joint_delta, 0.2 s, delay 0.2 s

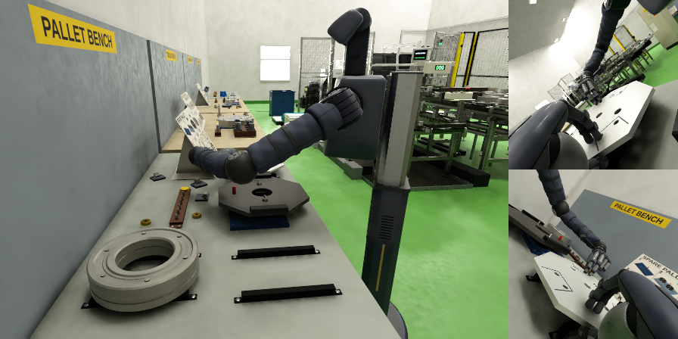R joints 30 74 -58 113 152 -32 -97, 420 -178 56, 18 56 -81, 25 77 59, 22, tips 15 25 124, 22 62 123, 6 62 122, -10 42 56, -22 42 51. L joints 56 34 -69 77 137 -68 -89, 488 32 55, -17 -55 -81, 25 78 -58, 21, tips 16 -25 124, 23 -58 122, 6 -63 122, -10 -42 56, -22 -42 51. Torso joints 692. Base. Camera -13 1141 463, 34 -88 -32, -93 -36 0

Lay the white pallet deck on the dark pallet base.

R564535503552456503612485t503536485i499490497m500494498r500501499l500500500 L546517502552506507566485t503467487i499504499m500508498r500500500l501501501 T502 B500500500
